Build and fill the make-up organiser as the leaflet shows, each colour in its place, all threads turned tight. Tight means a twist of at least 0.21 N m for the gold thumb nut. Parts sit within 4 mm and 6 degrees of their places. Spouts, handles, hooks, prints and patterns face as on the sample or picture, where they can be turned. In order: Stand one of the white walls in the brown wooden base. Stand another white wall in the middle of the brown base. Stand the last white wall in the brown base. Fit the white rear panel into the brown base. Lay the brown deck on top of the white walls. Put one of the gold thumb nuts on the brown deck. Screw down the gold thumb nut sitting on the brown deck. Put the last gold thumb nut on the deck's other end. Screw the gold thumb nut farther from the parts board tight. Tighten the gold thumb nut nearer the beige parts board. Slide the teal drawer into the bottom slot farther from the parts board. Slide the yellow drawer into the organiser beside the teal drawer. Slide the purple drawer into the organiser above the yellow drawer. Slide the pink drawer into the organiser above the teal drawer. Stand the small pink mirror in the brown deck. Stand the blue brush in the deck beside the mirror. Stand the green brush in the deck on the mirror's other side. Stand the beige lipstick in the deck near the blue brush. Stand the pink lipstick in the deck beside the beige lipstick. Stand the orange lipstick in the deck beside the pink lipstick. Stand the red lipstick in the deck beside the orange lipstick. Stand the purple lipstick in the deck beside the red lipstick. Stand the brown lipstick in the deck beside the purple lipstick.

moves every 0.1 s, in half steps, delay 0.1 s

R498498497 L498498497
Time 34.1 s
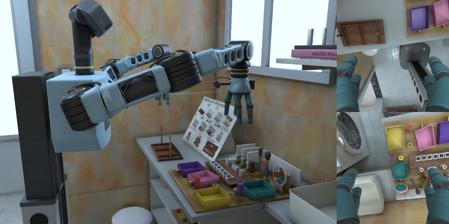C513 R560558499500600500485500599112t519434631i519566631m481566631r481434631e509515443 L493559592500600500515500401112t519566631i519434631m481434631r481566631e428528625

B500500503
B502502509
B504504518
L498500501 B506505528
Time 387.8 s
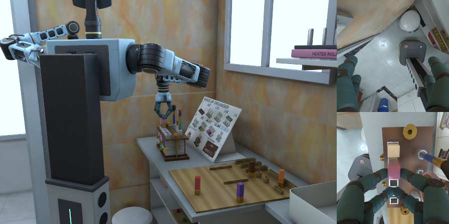C513 R493591641500600502598500522014t518487631i519517630m481507630r481495631e533531575 L376528647500600500594500465112t519566631i519434631m481434631r481566631e316498606

R501512497
R501512497
R501514497
R501514497
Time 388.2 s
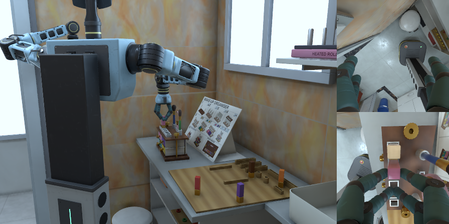C513 R493593641500600502598500521014t518487631i519517630m481507630r481495631e533532574 L376528647500600500594500465112t519566631i519434631m481434631r481566631e316498606

R501510497
hold
hold
R501498497
hold
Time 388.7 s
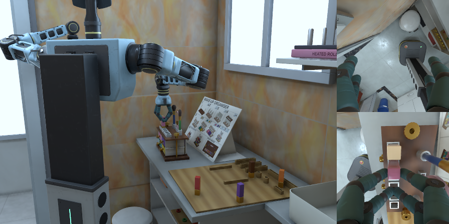C513 R493594641500600502598500521014t518487631i519517630m481507630r481495631e532532574 L376528647500600500594500465112t519566631i519434631m481434631r481566631e316498606

hold
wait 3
R502500496t500505498i500492497m500493497r500508496
Rt500501499i500498499m500498499r500502499
Rt500498500i500502500m500502500r500498500
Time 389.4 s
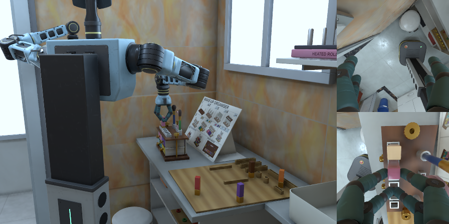C513 R493594641500600502598500521015t518487631i519517630m481507630r481495631e532532574 L376528647500600500594500465112t519566631i519434631m481434631r481566631e316498606

Rt500496500i500503500m500503500r500496500
Rt500494500i500506500m500509500r500491500
Rt500492500i500509500m500512500r500485500
Rt500496500i500505500
Ri500499500
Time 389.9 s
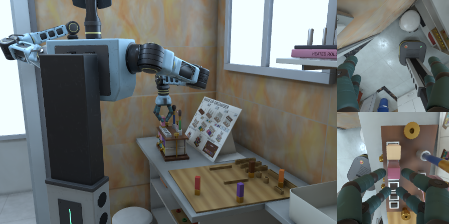C513 R493594641500600502598500521027t518480631i519523631m481515631r481487631e532532574 L376528647500600500594500465112t519566631i519434631m481434631r481566631e316498606

R501494497i500496500m500503500
R501484497
R502464496500502500500
R504436495500512500500
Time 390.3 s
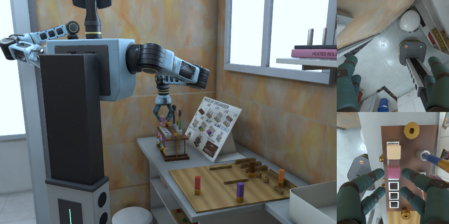C513 R493594641500600502598500522028t518478631i519522631m481521631r481479631e533532574 L376528647500600500594500465112t519566631i519434631m481434631r481566631e316498606

R511412488500522500500
R526400474500532500500
R545402455500540500500
R570420432498546501500
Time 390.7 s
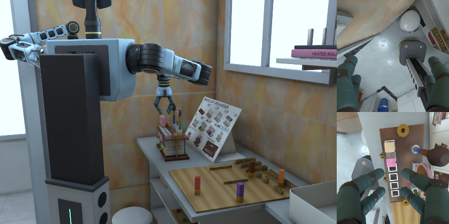C513 R495581640500600502599500511027t518478631i519522631m481521631r481478631e535528573 L376529647500600500594500465112t519566631i519434631m481434631r481566631e316498606

R591442412498552501500
R607468397498554501500
R615490390497556499500
R618506387497556499500
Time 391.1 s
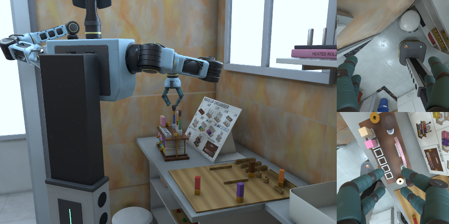C513 R508570627500600503599500483027t518478631i519521631m481521631r481478631e546523559 L376528647500600500594500465112t519566631i519434631m481434631r481566631e316498606

R618516387497558499500
R618522387498558501500
R616526388498558501500
R614532388498556501500
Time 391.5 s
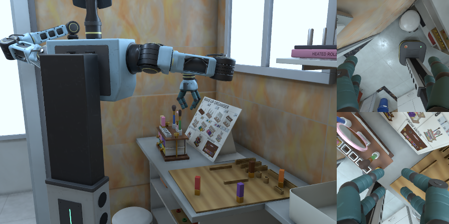C513 R528571608501600502587500451027t518478631i519521631m481521631r481478631e553519535 L376528647500600500594500465112t519566631i519434631m481434631r481566631e316498606

R615536390497556499500
R610540390497556499500
R611546392497556499500
R607552392500556500500
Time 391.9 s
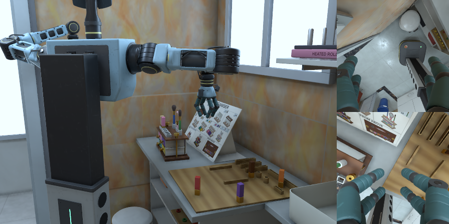C513 R547578590501600501566501425027t518478631i519521631m481521631r481478631e552511513 L376528647500600500594500465112t519566631i519434631m481434631r481566631e316498606

R608556394499556498500
R606558395499556498500
R606558395499556498500e485484469
R606560395500558500500e490492480
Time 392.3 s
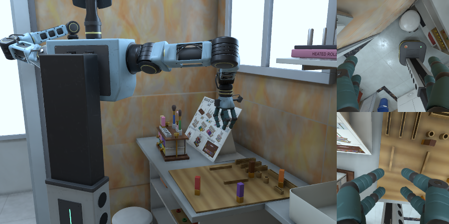C513 R566587572500600501538500408027t518478631i519521631m481521631r481478631e548504502 L376528647500600500594500465112t519566631i519434631m481434631r481566631e316498606

R606560395500558500500e495502489
R607562397499556498500
R606562398499556498500
R607564399499556498500
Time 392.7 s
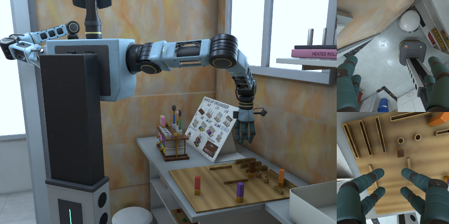C513 R584598554499600500505500400027t518478631i519521631m481521631r481478631e547503500 L376528647500600500594500465112t519566631i519434631m481434631r481566631e316498606

R602562403499554498500
R593558411499550498500
R578552425501542497500
R556542446501532497500
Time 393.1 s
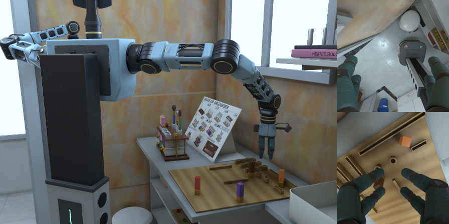C513 R602608537499600500473500404027t518478631i519521631m481521631r481478631e549508505 L377528647500600500594500465112t519566631i519434631m481434631r481566631e316498606

R535530469501520497500
R515518486499510498500
hold
hold
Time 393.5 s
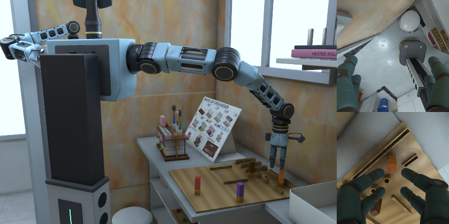C513 R610614530500600501459501409027t518478631i519521631m481521631r481478631e551514510 L377528647500600500594500465112t519566631i519434631m481434631r481566631e316498606

hold
hold
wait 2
R494498502
hold
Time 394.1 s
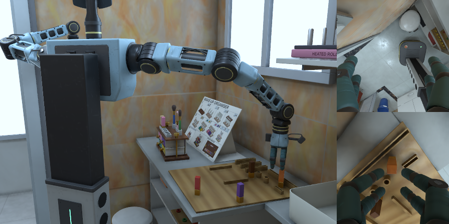C513 R610615530500600500458500409027t518478631i519521631m481521631r481478631e551515511 L377528647500600500594500465112t519566631i519434631m481434631r481566631e316498606

hold
hold
R497498499
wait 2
R497510499
R498522501
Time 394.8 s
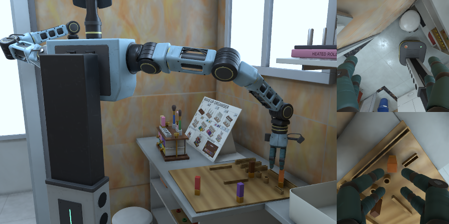C513 R609615530500600500458500409027t518478631i519521631m481521631r481478631e551514510 L377528647500600500594500465112t519566631i519434631m481434631r481566631e316498606

R498530501
R500530500
R499524498
R499516498
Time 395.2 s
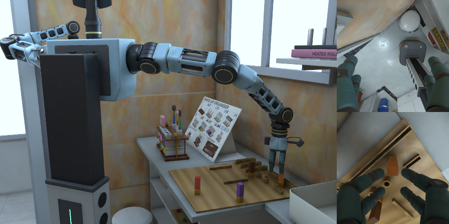C513 R609619531500600500459500409027t518478631i519521631m481521631r481478631e551517513 L377528647500600500594500465112t519566631i519434631m481434631r481566631e316498606

R497508499
hold
hold
hold
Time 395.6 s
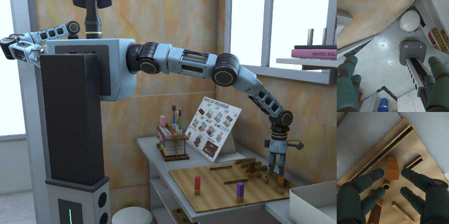C513 R609622530500600500458500409027t518478631i519521631m481521631r481478631e551519514 L376528647500600500594500465112t519566631i519434631m481434631r481566631e316498606

Rt500505500i500496500m500496500r500505500
hold
Rt500505500m500496500r500505500
Rt500505500i500496500m500496500r500505500
Rt500505500i500496500m500496500r500505500
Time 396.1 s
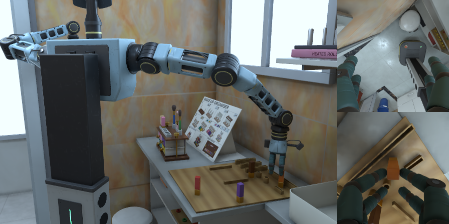C513 R609622530500600500458500409018t518484631i519518631m481517631r481483631e551519514 L377528647500600500594500465112t519566631i519434631m481434631r481566631e316498606

Rt501500500i500501500m500496500r500505500
Rt500499500i500501500m500496500r500505500
Rm500496500r500505500
Rm500496500r500505500
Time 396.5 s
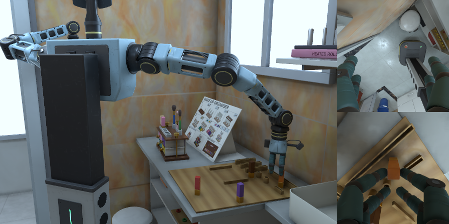C513 R609622530500600500458500409018t519484631i519519631m481513631r481489631e551519514 L376528647500600500594500465112t519566631i519434631m481434631r481566631e316498606

Rm500496500r500505500
Rm500496500r500505500
Rm500496500
Rt500502500i500499500m500499500r500501500
Rt500505498i500493498m500495498r500506497
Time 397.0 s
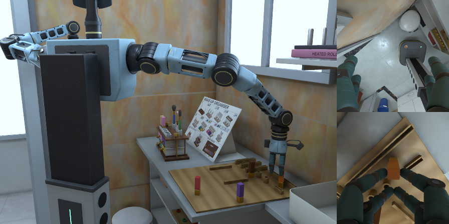C513 R609622530500600500458500409019t518484631i519519631m481508631r481494631e551519514 L377528647500600500594500465112t519566631i519434631m481434631r481566631e316498606

Rt500509497i500488496m500490495r500511494
Rt500509496i500486495m500488494r500513493
hold
Rt500508497
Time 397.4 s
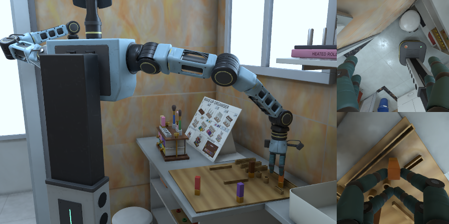C513 R609622530500600500458500409014t518487631i519517631m481507630r481496630e551519514 L377528647500600500594500465112t519566631i519434631m481434631r481566631e316498606

hold
hold
R497484499500498500500
R494468502500494500500
R480440517500482500500
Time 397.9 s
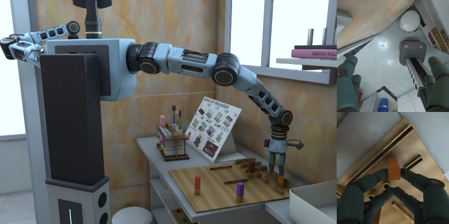C513 R609621531500600500459500409014t518487630i519517631m481507630r481496630e551519514 L377528647500600500594500465112t519566631i519434631m481434631r481566631e316498606

R460420537500468500500
R438404563500454500500
R419400582500446500500
R408402594500442500500e480460453
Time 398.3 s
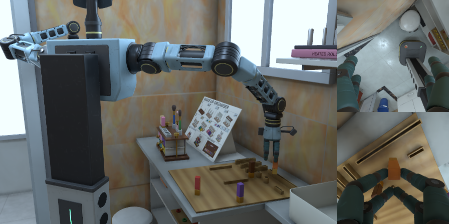C513 R602608538500600500477500403014t518487630i519517631m481507630r481496630e549509506 L377528647500600500594500465112t519566631i519434631m481434631r481566631e316498606

R402406600500442500500
R396414601498442501500
R392418602498442501500
R387424598498440501500
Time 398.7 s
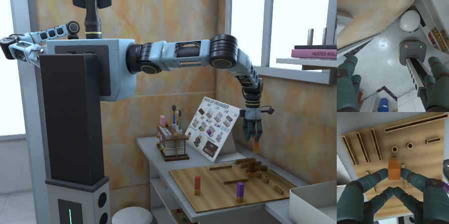C513 R586592555501600499511499401014t518487630i519517631m481507630r481496630e546503499 L376528647500600500594500465112t519566631i519434631m481434631r481566631e316498606

R380430595500440500500
R374436592500440500500
R367442589499442503500
R364446584499442503500
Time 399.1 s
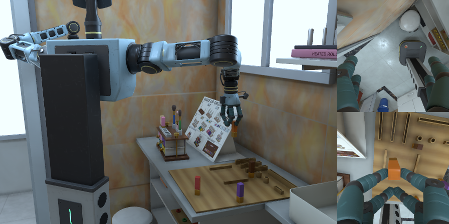C513 R566580571503600499544498410014t518487630i519517631m481507630r481496630e547503500 L376528647500600500594500465112t519566631i519434631m481434631r481566631e316498606

R360452582499440503500
R357456576498440501500
R353462574500440500500
R351466575500440500500
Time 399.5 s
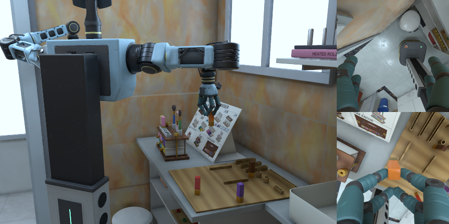C513 R543572585503600499572497431014t518487630i519517631m481507630r481496630e550507509 L376528647500600500594500465112t519566631i519434631m481434631r481566631e316498606

R352472577501442502500e515554625
R355478582499442503500e503552647
R361486588500442500500
R371502598500442500500
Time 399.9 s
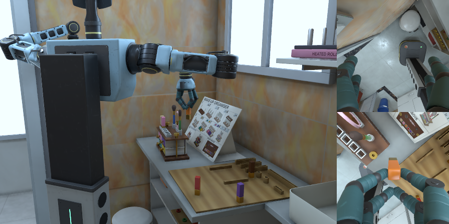C513 R519568599503600500591497459014t518487630i519517631m481507630r481496630e553517529 L376528647500600500594500465112t519566631i519434631m481434631r481566631e316498606

R383518607500442500500
R409540614500444500500
R432562617503444501500
R455580604503448501500
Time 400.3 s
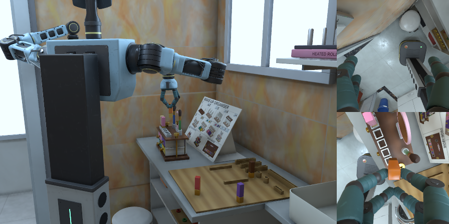C513 R500571618504600500600496492014t518487630i519517631m481507630r481496630e547524556 L376528647500600500594500465112t519566631i519434631m481434631r481566631e316498606

R469586586503452501500
R483576556503464501500
R493560530504476500500
R500536512504488500500
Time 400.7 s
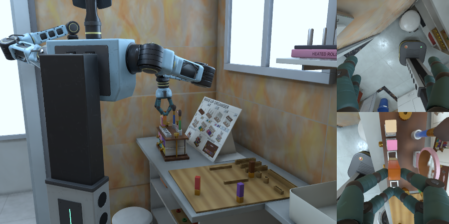C513 R494585633504600500598496518014t518487630i519517631m481507630r481496630e538530569 L376529647500600500594500465112t519566631i519434631m481434631r481566631e316498606

R503518501503494501500
Rt500507498i500486495
hold
hold
